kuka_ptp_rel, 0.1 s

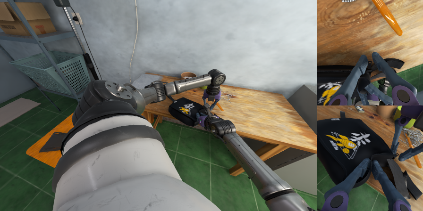R joints 59 -23 -88 47 -128 24 9, 486 342 23, 32 78 -54, 93 -38 0, 3. L joints 48 40 -38 76 58 -94 -122, 581 366 29, 10 -10 -99, 64 -75 14, 12. Torso joints 110. Camera 77 74 505, 32 65 -69, 90 -45 0

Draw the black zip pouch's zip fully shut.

R: PTP_REL {A1 -0.07, A2 0.01, A3 0.08, A4 0.21, A5 -0.92, A6 0.17, A7 0.70}
R: GRIP(40.4)
L: GRIP(43.7)
